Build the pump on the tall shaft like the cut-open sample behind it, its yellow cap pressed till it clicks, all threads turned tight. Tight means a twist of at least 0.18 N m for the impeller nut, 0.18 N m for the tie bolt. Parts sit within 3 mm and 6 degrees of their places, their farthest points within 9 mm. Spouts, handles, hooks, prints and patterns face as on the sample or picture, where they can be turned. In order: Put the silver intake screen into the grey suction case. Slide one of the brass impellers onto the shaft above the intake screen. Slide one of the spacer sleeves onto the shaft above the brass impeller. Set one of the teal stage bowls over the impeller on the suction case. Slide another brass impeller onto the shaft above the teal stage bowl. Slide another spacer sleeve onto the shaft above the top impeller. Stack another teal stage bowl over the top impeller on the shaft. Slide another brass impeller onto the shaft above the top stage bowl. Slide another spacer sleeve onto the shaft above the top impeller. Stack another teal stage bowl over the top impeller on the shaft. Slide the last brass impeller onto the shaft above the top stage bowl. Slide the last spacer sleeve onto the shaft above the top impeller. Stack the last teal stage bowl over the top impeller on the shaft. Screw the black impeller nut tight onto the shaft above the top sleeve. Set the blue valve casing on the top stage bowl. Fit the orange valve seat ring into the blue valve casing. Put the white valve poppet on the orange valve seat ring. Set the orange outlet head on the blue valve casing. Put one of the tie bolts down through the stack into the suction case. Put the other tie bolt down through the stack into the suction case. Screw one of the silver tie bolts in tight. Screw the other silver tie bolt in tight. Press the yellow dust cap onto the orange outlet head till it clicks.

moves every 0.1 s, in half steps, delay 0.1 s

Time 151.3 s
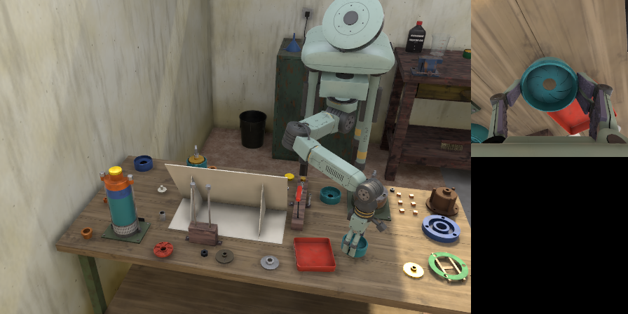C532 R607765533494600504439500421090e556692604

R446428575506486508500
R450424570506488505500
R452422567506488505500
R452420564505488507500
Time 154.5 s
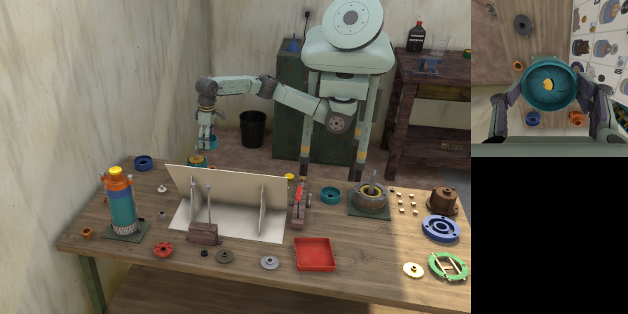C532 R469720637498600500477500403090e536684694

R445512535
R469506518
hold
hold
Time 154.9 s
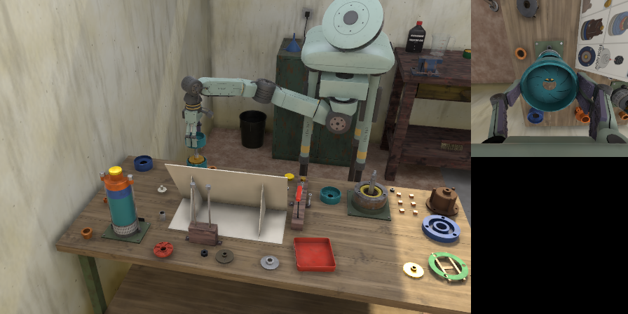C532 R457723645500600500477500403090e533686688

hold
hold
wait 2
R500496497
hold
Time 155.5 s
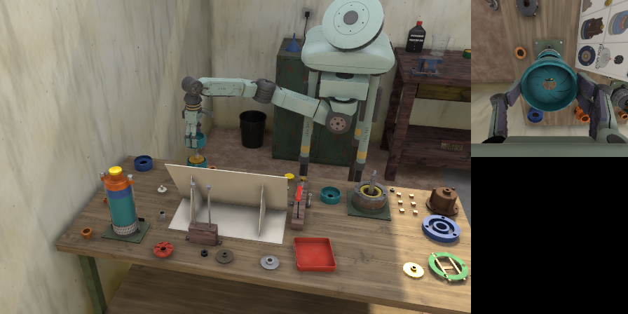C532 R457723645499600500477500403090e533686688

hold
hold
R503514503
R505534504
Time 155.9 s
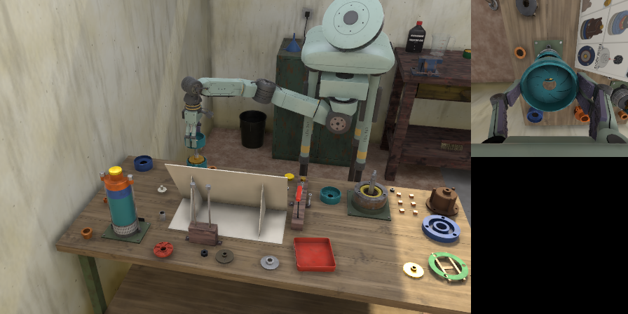C532 R457723645499600500477500403090e533686687

R502556504
R502564501
R502560501
R500546500
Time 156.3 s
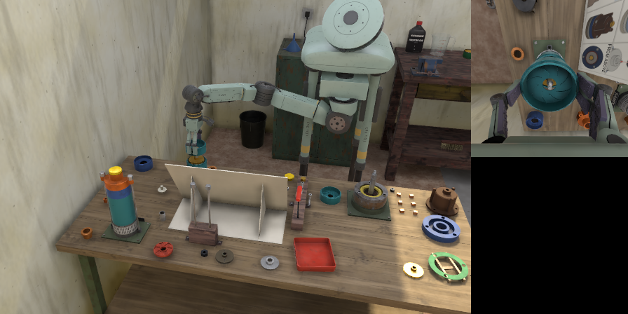C532 R458735645499600500477500403090e533692692

R500534500
R500526500
R500518500
R500512500
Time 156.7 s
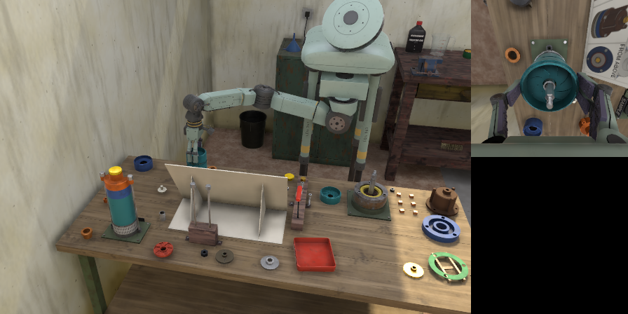C532 R457744645499600500477500403090e533696694

hold
R503500500500500500505
hold
R500500500
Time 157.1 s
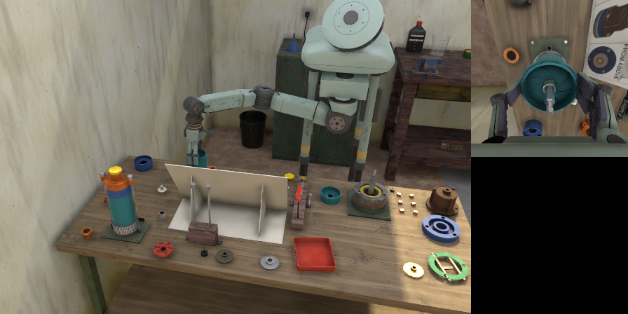C532 R458746645499600500477500403090e533697694

hold
hold
R500502500498498499512
hold
R500502500500500500500
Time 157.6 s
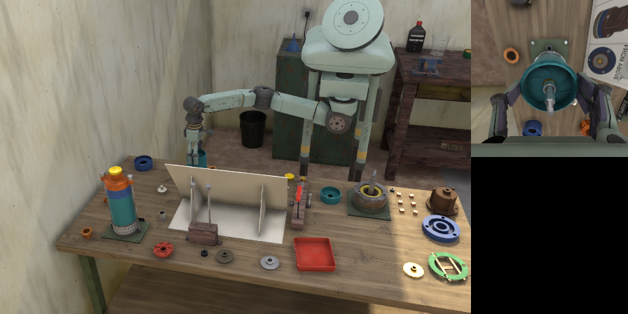C532 R458746645500600500477500403091e533697694

hold
R500500500
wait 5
R500500503
hold
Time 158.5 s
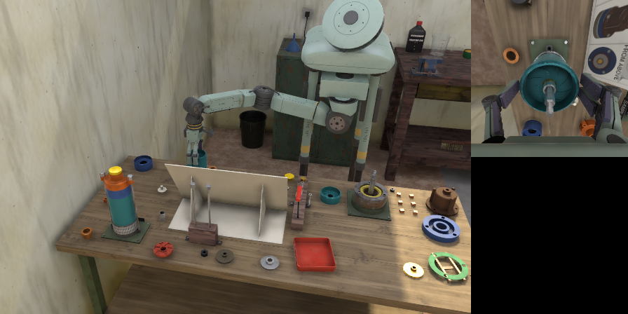C532 R458746645500600500477500403102e533697694

hold
hold
R498476499
R497450500
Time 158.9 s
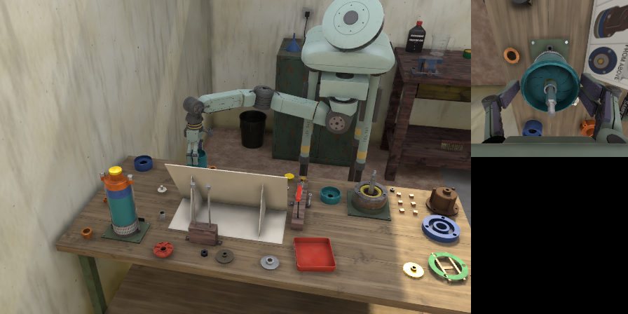C532 R458746646500600500477500403102e533697694

R503440497
R515444492
R536456478498498499500
R558470468500498497460
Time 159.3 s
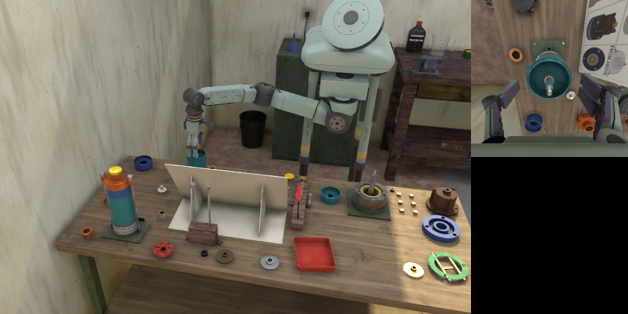C532 R459735645500600500477500403102e533691693

R576478459501496498460
R584486453500494500460
R589490449498494499460
R592492446500494497460
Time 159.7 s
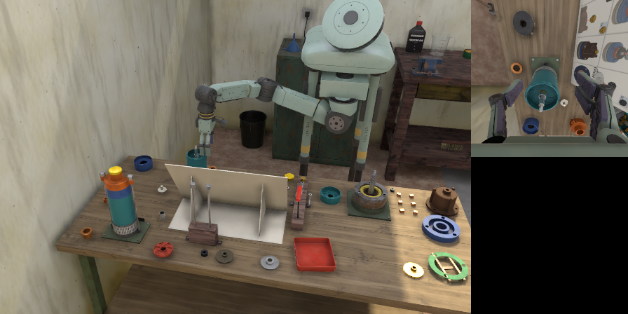C532 R476729635500600500481500402084e537688700

R594492443500492497460
R594496443500492497463
R594496443500494497500
R597498443500492497500
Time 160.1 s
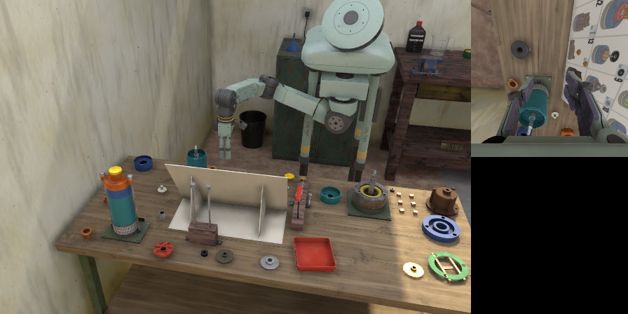C532 R497728623500600500486500401048e538686701

R597498440498492499500
R597498440498492499500
R595498441500492497500
R597498440500492497500
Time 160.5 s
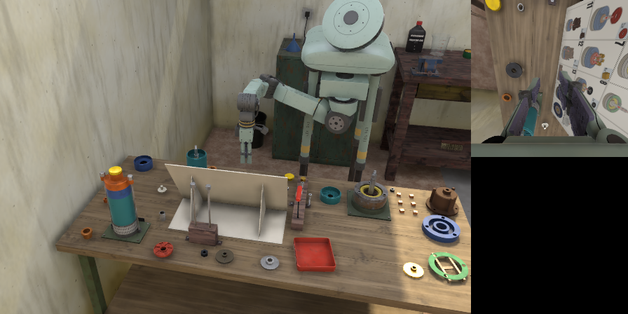C532 R515727613500600500491500400034e537685698

R594498443498492499500
R597498440498492499500
R597498440500492500500
R594500440500492500500e494476438
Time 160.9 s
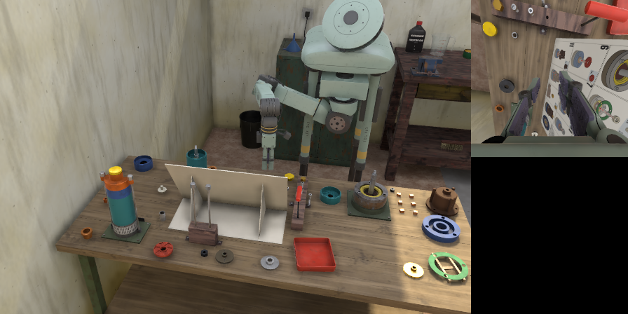C532 R539727599500600500498500400034e535681686

R593502442498494499500
R591502440498494499500
R594506437498492499500
R590510439500492497500e497504409
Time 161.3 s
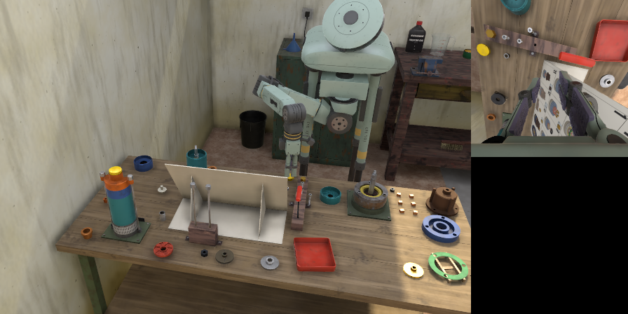C532 R557727588500600500502500400034e535677674

R589514436498492499500e495520402
R586518434500494500500e503516399
R586524434500494500500e514504402
R585528435498492499500
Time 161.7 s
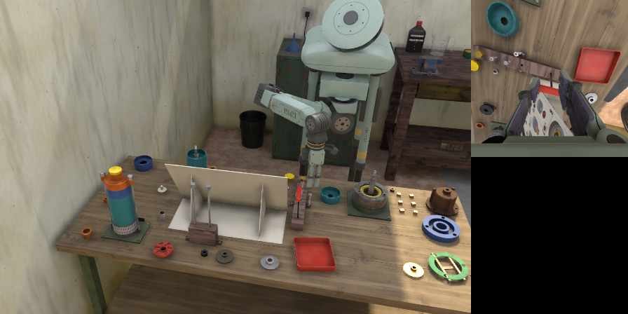C532 R577730574500600500508500400034e535678653

R584532437498492499500
R581534437498494499500
R579534436497492500500
R581536434497492500500
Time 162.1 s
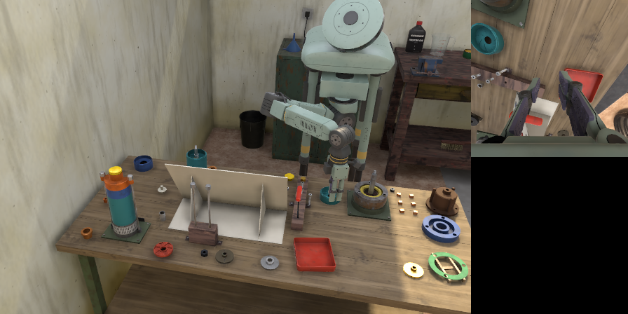C532 R596737561500600501513501401034e541679632

R581536434500494500500
R581536434500494500500
R581536434497492500500
R579538436497492500500
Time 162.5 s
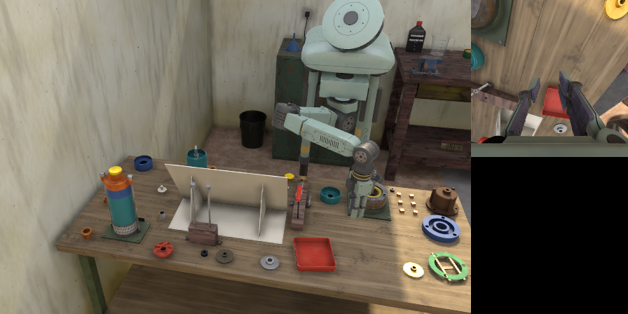C532 R616745545500600501519501402034e556684608

R579540436498494499500
R578538435498494499500
R575538438497494500500
R574538439497494500500
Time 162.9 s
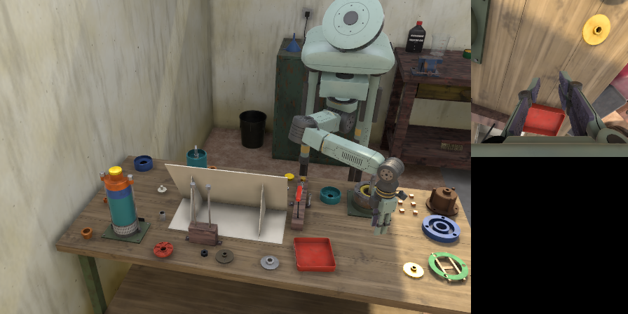C532 R634754531500600501524501403034e572690593

R574542439498494499500
R569540443498494499500
R564544444
R558542449497496500500
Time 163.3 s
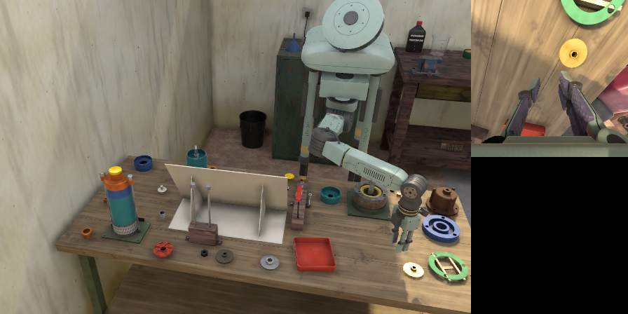C532 R648762520500600501528501404034e586695585

R549540457497496500500
R538536467
R518520481
R502506494
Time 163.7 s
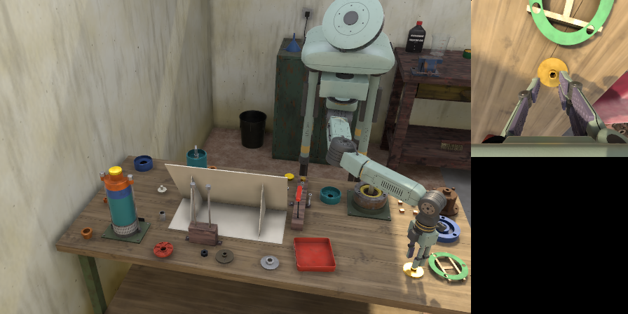C532 R661771511500600501530501405034e602703579

hold
R498500499
R500504500500498500500
R500518500
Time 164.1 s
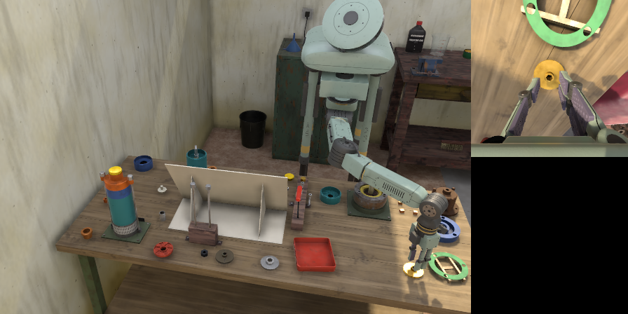C532 R660771511500600500530500405034e602703579

R500530500
R500530500
R500524500
R500512500
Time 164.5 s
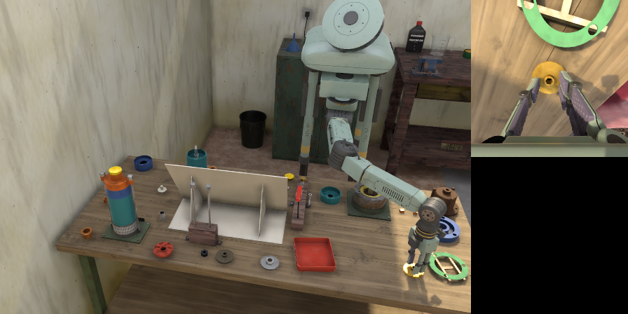C532 R660776511500600500531500405034e602705579

hold
hold
R500500500500500500482
hold
hold
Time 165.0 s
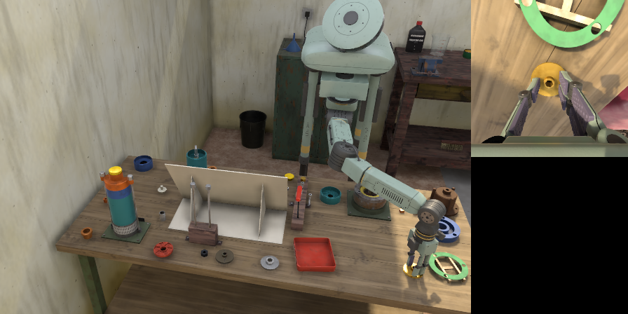C532 R660778511500600500531500405034e602706579

hold
hold
R500500500500500500495
hold
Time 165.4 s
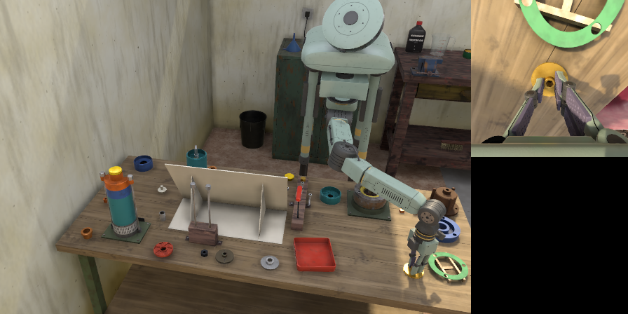C532 R660778511500600500531500405019e602706579

hold
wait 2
R500486500
R500474500
R500466500
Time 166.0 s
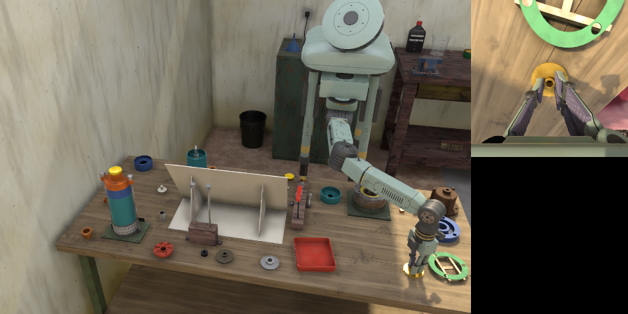C532 R660777511500600500531500405019e602706579

R502468501
R501480498
hold
hold
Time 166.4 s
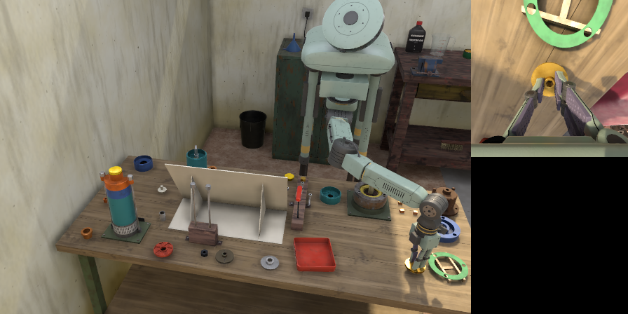C532 R661771511500600500531500405019e602703579

hold
B499499500
B497496500
R499498502 B495491500
B492485500
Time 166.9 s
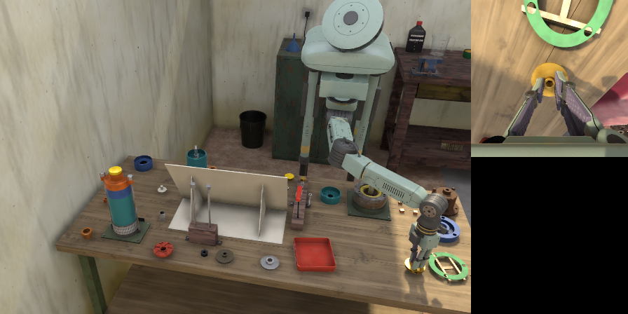C532 R660771511500600500531500405019e602703580

B489480500
B486475500
B483471500
B481469500
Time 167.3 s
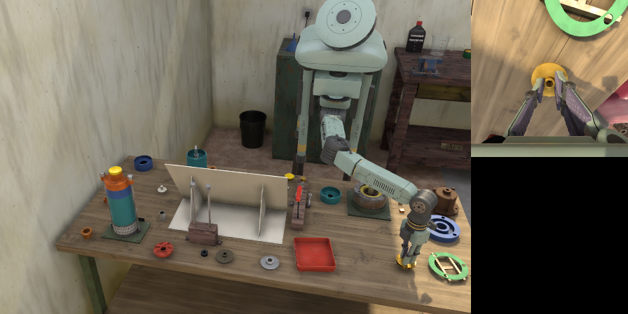C532 R653772517500600500531500405019e594703586

B480466500
B478462500
B477460500
B476458500
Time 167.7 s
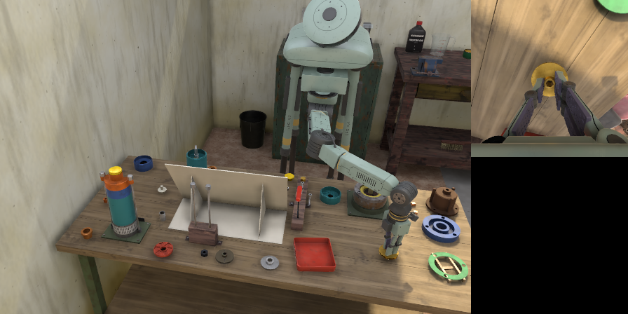C532 R640771529500600500531500405019e582703597

B475457500
B475457500
B476458500
B476459500
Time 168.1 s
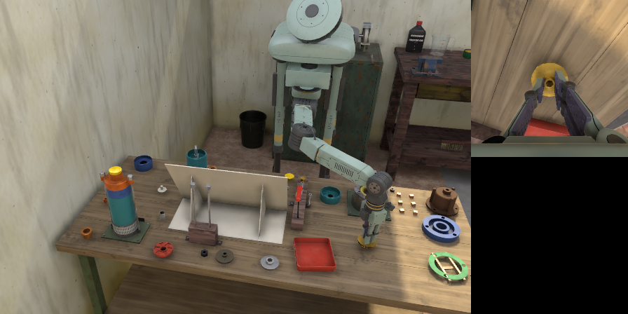C532 R624771544500600500531500405019e565703612

B477461500
B478463500
B480466500
B482468500
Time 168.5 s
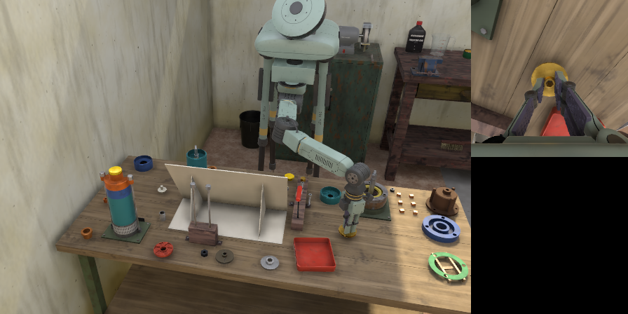C532 R608771559500600500531500405019e547703629

B484472500
B486476500
B488480500
B491485500
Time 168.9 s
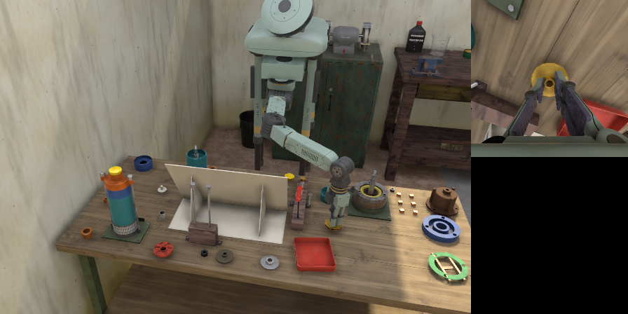C532 R598771567500600500531500405019e540703635

B494490500
B497495500
hold
hold
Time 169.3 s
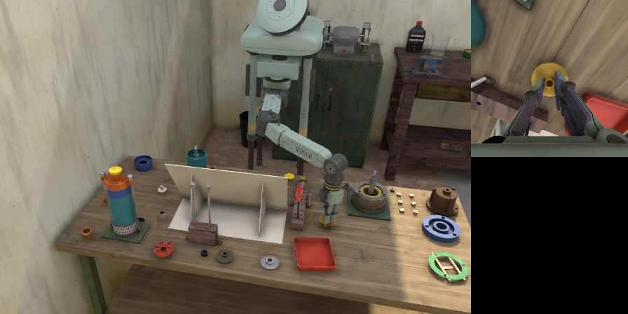C532 R594771571500600500531500405019e535703639

R494482523
R486462548500502500500
R475448568500504500500
R469446578501504498500
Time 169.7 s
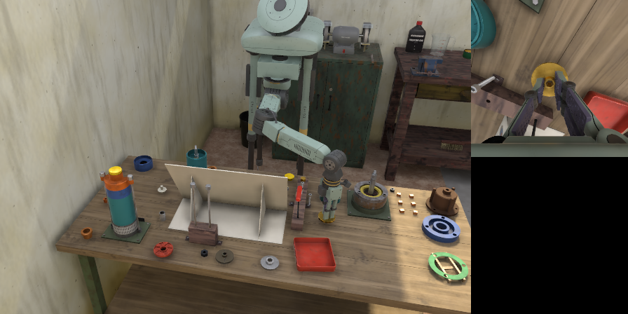C532 R593768576500600499530500405019e530699641

R460444586501504498500
R450448586503506500500
R436452580503506500500
R424454570503506500500
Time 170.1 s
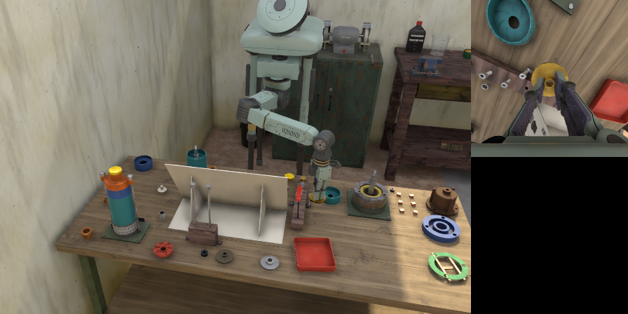C532 R584756593500600499527499404019e513690649

R415458559503508500500
R407462553502508501500
R405464546502506501500
R399462543502508501500
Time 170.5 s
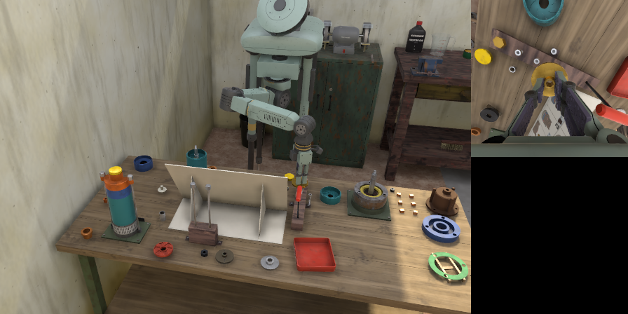C532 R564747608500600499522499402019e491683667

R399464541502508501500
R397466539502508501500
R400466536502508501500
R400466536502508501500
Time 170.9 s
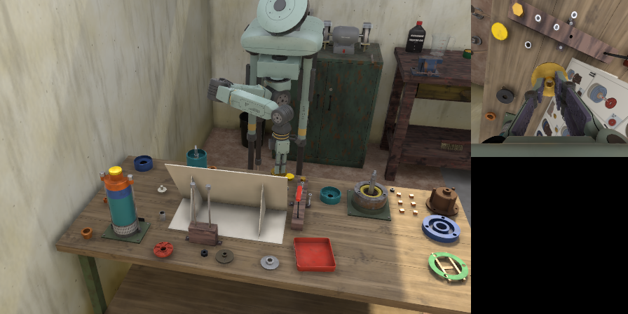C532 R544740615499600499517500401019e481680680

R398466538502508501500
R398466538500508500500
R398466538500508500500
R402468536502508501500
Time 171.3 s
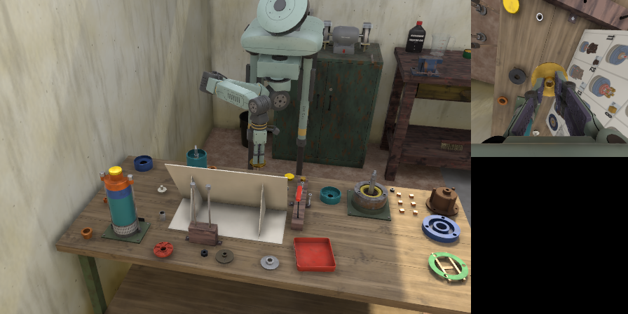C532 R522733623499600500510500401019e473679698

R400468536502508501500
R397468537500508500500
R397470537500508500500
R400472536502506501500
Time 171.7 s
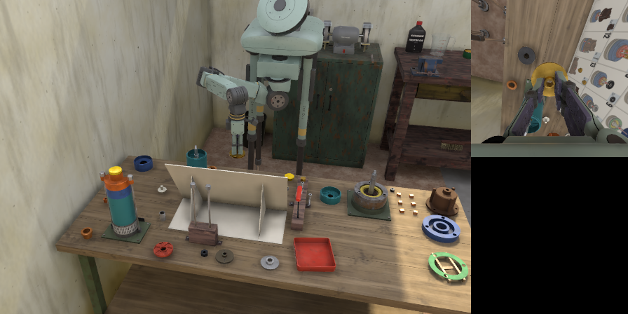C532 R500726631500600500505500400019e468680714

R398474538500506503500
R398478538499506502500
R398486538500506500500
R401496535501506498500
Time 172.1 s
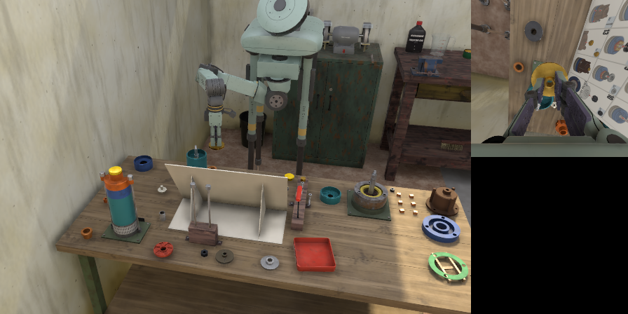C532 R475720639499600500499500400019e466681728

R413506529e498508527
R435514522500502500500e499506520
R464512512
hold
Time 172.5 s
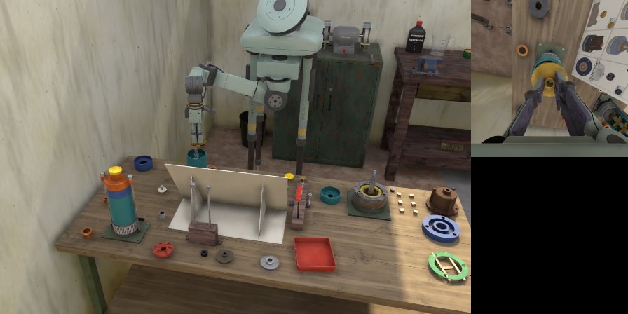C532 R459722645501600500497500400019e466683732

R501498498
hold
R500500500
R499512502500502500500
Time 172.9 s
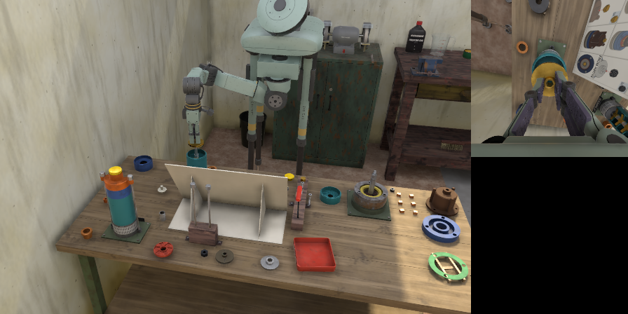C532 R457723645500600500497500400019e466683732

R499524502
R497530500
R498530499
R500536500
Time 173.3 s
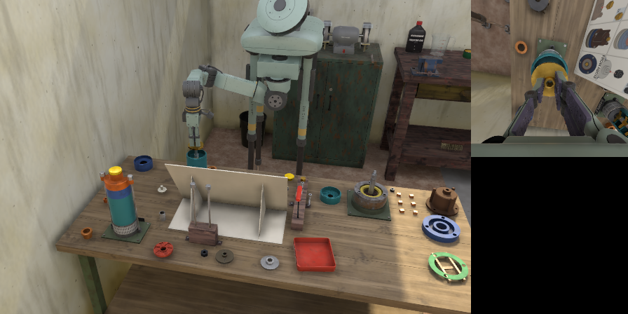C532 R457727645500600500496500400019e465686733

R502540501
R500536500
R500522500
R502510501
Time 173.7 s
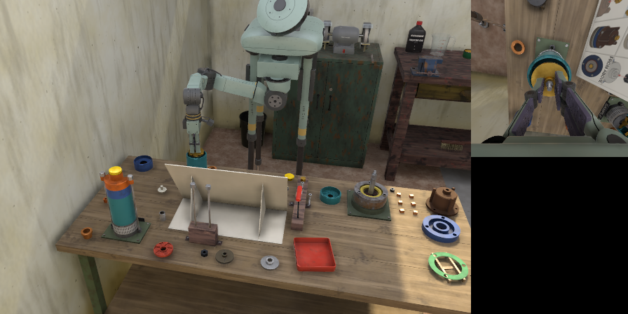C532 R457736645500600500496500400019e464690734

hold
R500500500
hold
R500502500500500500512
hold
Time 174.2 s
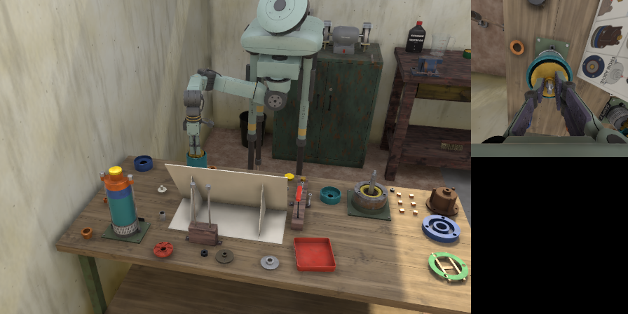C532 R457737645500600500496500400019e464690734

hold
hold
R500500500
hold
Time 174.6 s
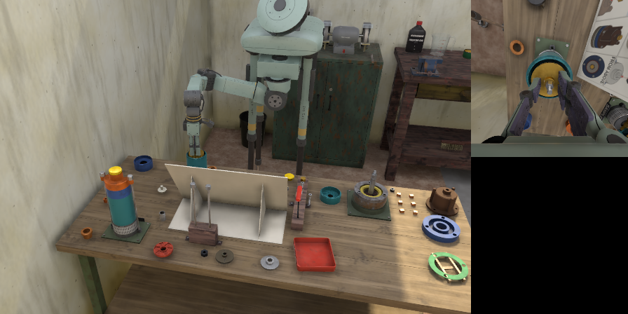C532 R457737645500600500496500400031e464690734

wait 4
R497500500
hold
hold
hold
R500476500
